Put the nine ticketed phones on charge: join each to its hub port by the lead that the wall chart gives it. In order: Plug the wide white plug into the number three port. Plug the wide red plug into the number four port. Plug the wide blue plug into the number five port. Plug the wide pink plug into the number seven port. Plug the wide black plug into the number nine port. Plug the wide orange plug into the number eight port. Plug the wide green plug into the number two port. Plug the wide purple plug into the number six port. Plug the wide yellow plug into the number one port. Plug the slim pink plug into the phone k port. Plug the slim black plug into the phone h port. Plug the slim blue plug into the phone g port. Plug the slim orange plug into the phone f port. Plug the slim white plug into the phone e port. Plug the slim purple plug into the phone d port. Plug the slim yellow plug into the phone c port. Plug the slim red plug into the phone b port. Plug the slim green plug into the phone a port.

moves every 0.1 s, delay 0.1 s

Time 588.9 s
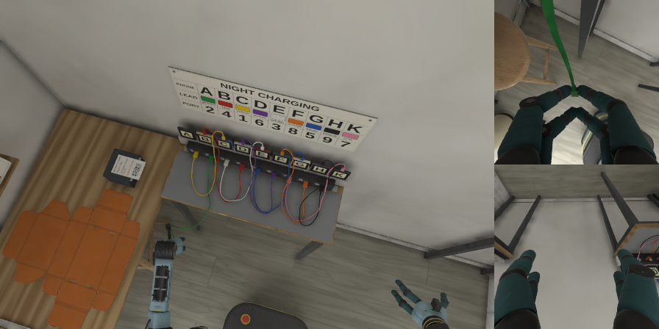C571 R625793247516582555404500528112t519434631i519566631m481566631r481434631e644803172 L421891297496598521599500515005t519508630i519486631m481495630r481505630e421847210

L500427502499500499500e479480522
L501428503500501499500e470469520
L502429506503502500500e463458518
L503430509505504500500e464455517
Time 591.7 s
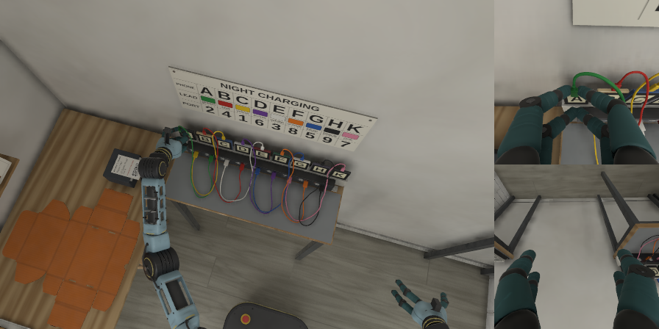C571 R625793248516582555404500528112t519434631i519566631m481566631r481434631e644803172 L437803383523560577596499472005t518507630i519486631m481495630r481505630e430801271

L505502511
hold
hold
hold
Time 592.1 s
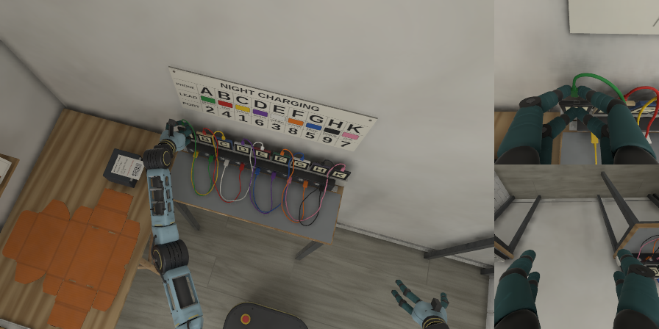C571 R625793247516582555404500528112t519434631i519566631m481566631r481434631e644803172 L439803388522561576596499472005t518507630i519486631m481495630r481505630e437794275

hold
hold
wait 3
L501499497
hold
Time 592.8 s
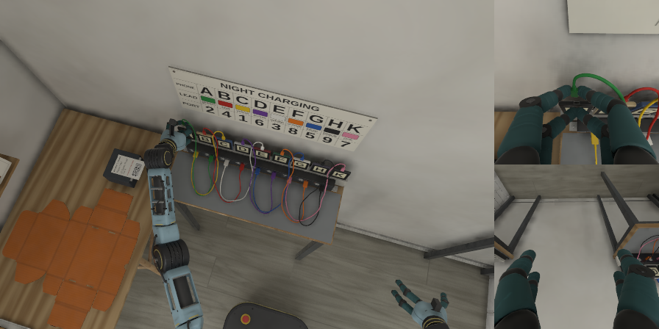C571 R625793247516582555404500528112t519434631i519566631m481566631r481434631e644803172 L439804389521562576596500473005t518507630i519486631m481495630r481505630e438794275

hold
hold
hold
L500501498500499501500
L500503497500499502500
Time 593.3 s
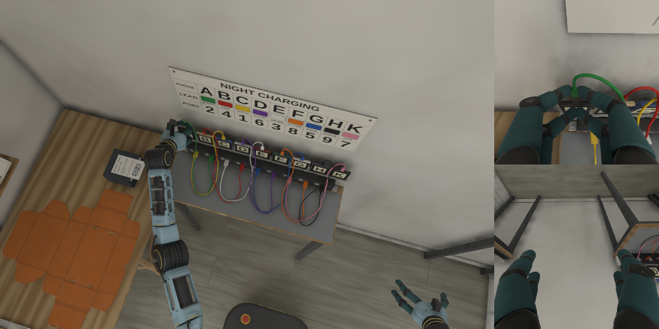C571 R625793247516582555404500528112t519434631i519566631m481566631r481434631e644803172 L440804388521562576596500473005t518507630i519486631m481495630r481505630e437795275

L500505496500498503500
L500507495500497503500
L500507496
L501507497
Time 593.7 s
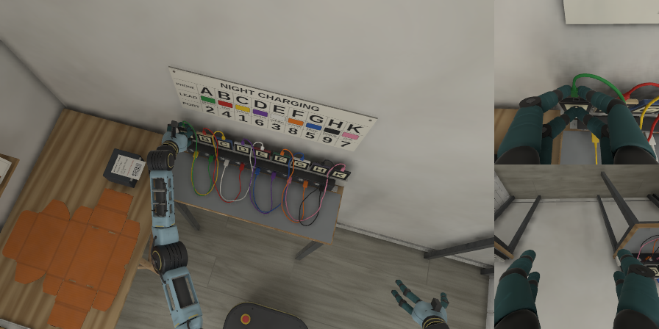C571 R625793247516582555404500528112t519434631i519566631m481566631r481434631e644803172 L439805388518562576597503475005t518507630i519486631m481495630r481505630e436797274

L501506498500500501500
L501506499
L500506499
L500506500
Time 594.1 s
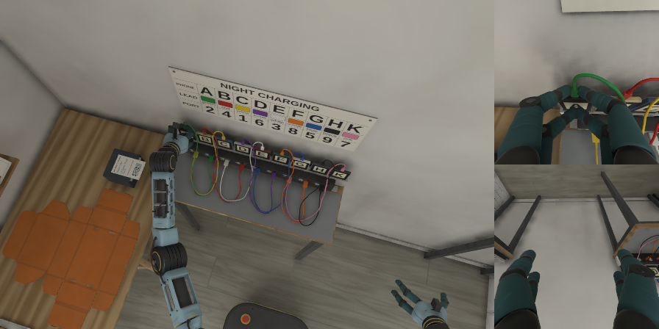C571 R625793247516582555404500528112t519434631i519566631m481566631r481434631e644803172 L440807387516562576597504476005t518507630i519486631m481495630r481505630e435799273

L500507500
L500508501
L500509501
L500509501
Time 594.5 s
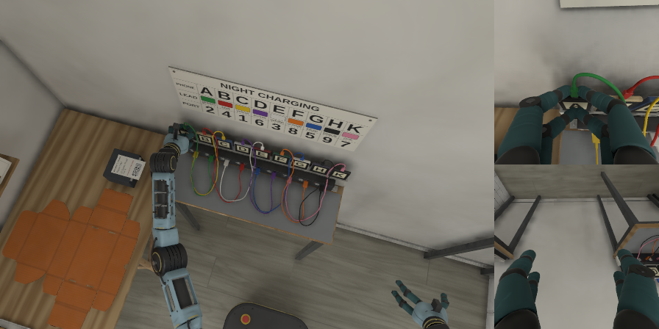C571 R625793247516582555404500528112t519434631i519566631m481566631r481434631e644803172 L440808387516562577597504476005t518507630i519486631m481495630r481505630e435800273

L500509501
L500509501
L499510501
L499510501
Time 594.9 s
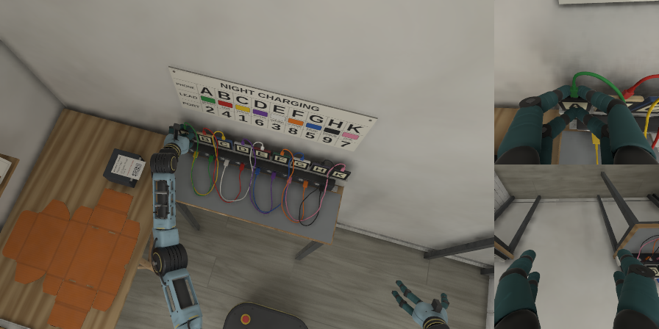C571 R625793247516582555404500528112t519434631i519566631m481566631r481434631e644803172 L440809388516561577597504476005t518507630i519486631m481495630r481505630e435800273

L499510501
hold
hold
hold
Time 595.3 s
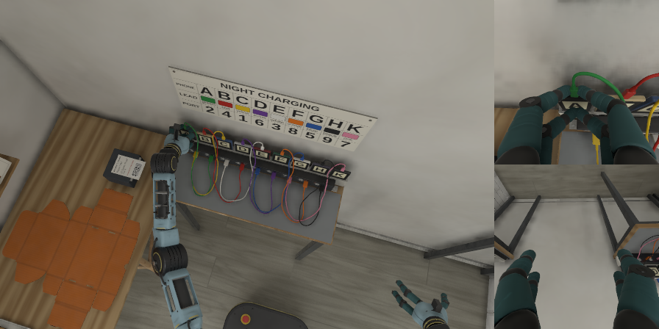C571 R625793247516582555404500528112t519434631i519566631m481566631r481434631e644803172 L440810388517561577597504476005t519507630i519486631m481495630r481505630e435801273

hold
L499505500
L499503500
L499502499
L499501499
hold
Lt500478487i500536478m500530478r500470478
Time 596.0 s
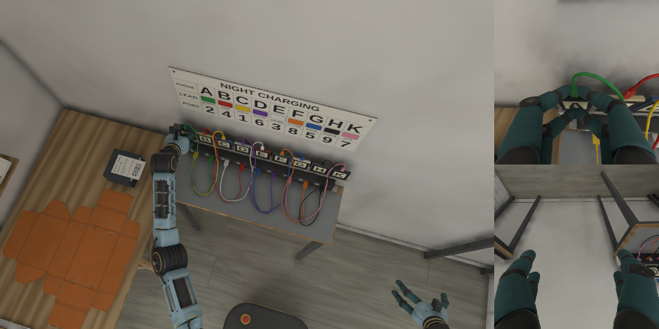C571 R625793247516582555404500528112t519434631i519566631m481566631r481434631e644803172 L440809388517562577597504476005t519507630i519486631m481495630r481505630e435801273

Lt500485492i500527485m500521486r500479486
Lt500501499i500509496m500501497r500499497
Lt500512501i500495500m500486501r500514501
Lt500514501i500493500m500484501r500516501
Lt500514501i500491501m500486502r500514502
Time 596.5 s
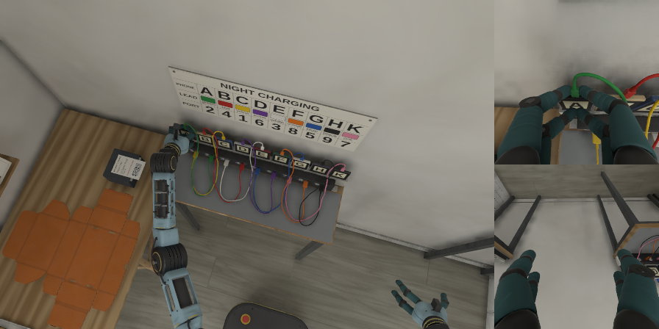C571 R625793247516582555404500528112t519434631i519566631m481566631r481434631e644803172 L440809388516562576597504476009t519511630i519486630m481493629r481507629e435800273

Lt500506501i500494501
Lt500501500i500498500
hold
hold
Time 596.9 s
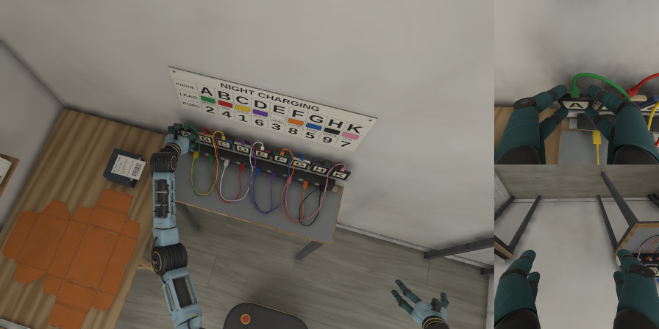C571 R625793247516582555404500528112t519434631i519566631m481566631r481434631e644803172 L440810388517563576597504476029t519523631i519478631m481480631r481520631e435800273

Lt500499500
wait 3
L499499495
L497498490
L495496481
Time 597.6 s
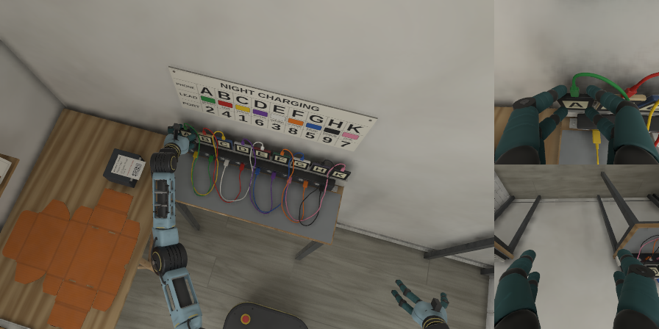C571 R625793247516582555404500528112t519434631i519566631m481566631r481434631e644803172 L440810387517563576597504476026t519521631i519479631m481479631r481521631e435801273

L492495472
L489493462e463516474
Re500497497 L486492453
L486491447501503499500
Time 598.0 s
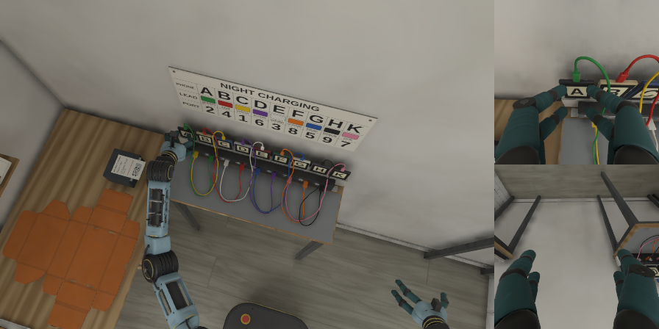C571 R625793248516582555404500528112t519434631i519566631m481566631r481434631e644803172 L437808379516562577597504476026t519521631i519479631m481479631r481521631e427806268

L486491443501507498500
L488489443502512497500
L490488444502517497500
L492488445503520496500
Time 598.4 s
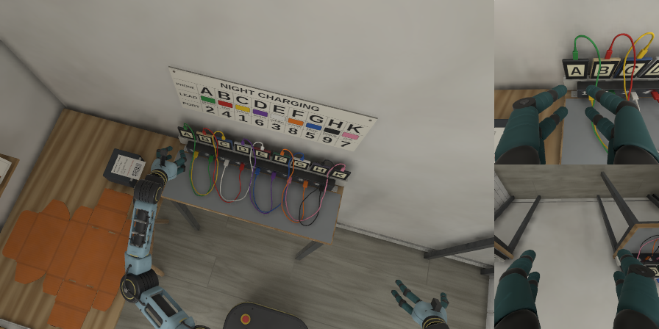C571 R625792247516582555404500528112t519434631i519566631m481566631r481434631e644802172 L432805362523560577595503470026t519521631i519479631m481479631r481521631e412808254

L495486446503523496500e473493457
L496484447504524496500e487512469
L495485447504524496500e498526481
L493487450504523496500
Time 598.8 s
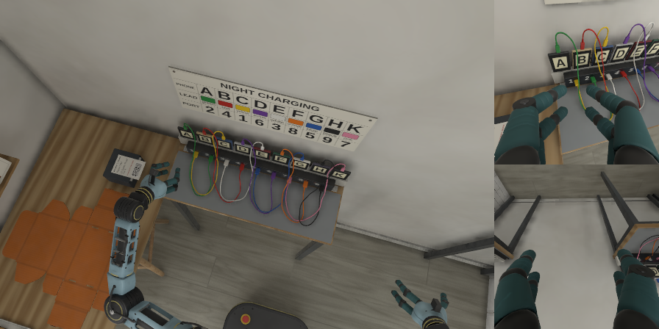C571 R625792247516582555404500528112t519434631i519566631m481566631r481434631e644802172 L431801345542555572586501448026t519521631i519479631m481479631r481521631e402807240

L491489453504521496500
L493491462503517497500
L495493472502513498500
L497496483
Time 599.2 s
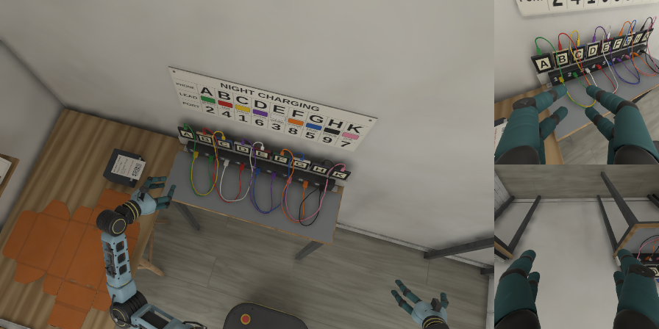C571 R625792247516582555404500528112t519434631i519566631m481566631r481434631e644802172 L429798331559550563573501432026t519521631i519479631m481479631r481521631e403816236

L498498491500504499500
hold
L500499498
hold
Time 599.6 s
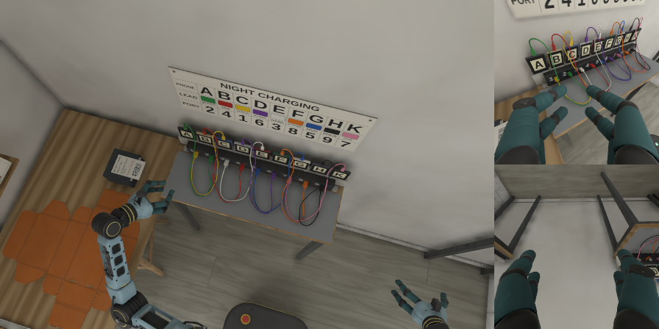C571 R625793247516582555404500528112t519434631i519566631m481566631r481434631e644802172 L429797328562550560570500428026t519521631i519479631m481479631r481521631e403817236

hold
hold
hold
hold
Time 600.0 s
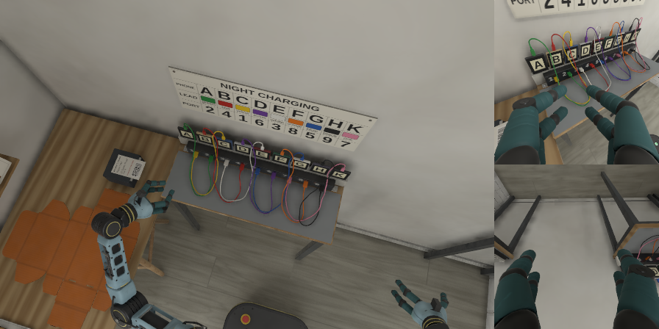C571 R625793247516582555404500528112t519434631i519566631m481566631r481434631e644802172 L429797328562550560569500428026t519521631i519479631m481479631r481521631e403817236

hold
hold
hold
hold
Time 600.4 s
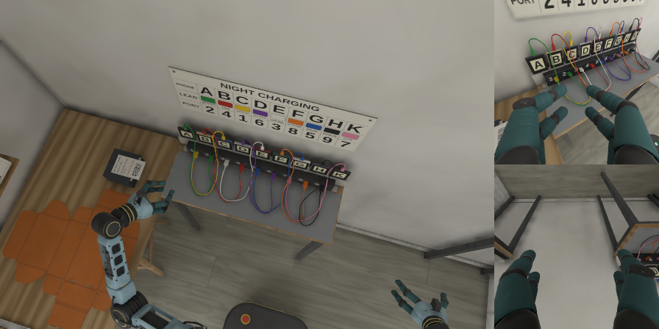C571 R625793247516582555404500528112t519434631i519566631m481566631r481434631e644802172 L429797328562550560569500428026t519521631i519479631m481479631r481521631e403817236

done
